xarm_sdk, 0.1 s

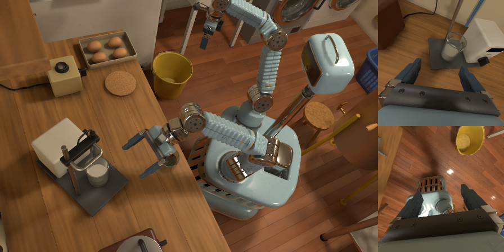R 425 -203 918, 0 0 -100, 0 -100 0, 94. L 462 514 1020, 51 61 -61, 81 -58 8, 94. Camera 354 885 1936, 0 -52 -85, -93 -32 20
right.set_servo_cartesian([424.8, -202.6, 918.2, 180.0, 0.1, 0.0])
right.set_gripper_position(850)
left.set_servo_cartesian([461.9, 514.1, 1019.6, 172.1, -52.2, 60.5])
left.set_gripper_position(850)

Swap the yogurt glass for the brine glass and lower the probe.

right.set_servo_cartesian([424.9, -202.7, 918.0, 180.0, 0.1, 0.0])
left.set_servo_cartesian([490.2, 510.1, 1024.2, 178.3, -55.9, 49.9])
